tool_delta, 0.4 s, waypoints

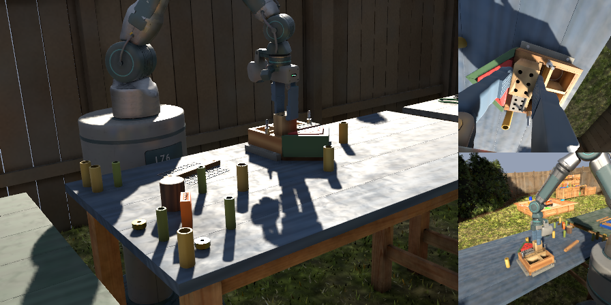R 137 307 1455, 0 100 7, -55 -6 83, 39. Base. Camera 1191, -1 28 96, 100 5 0

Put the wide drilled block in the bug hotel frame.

R498503505506504500461 B500500500
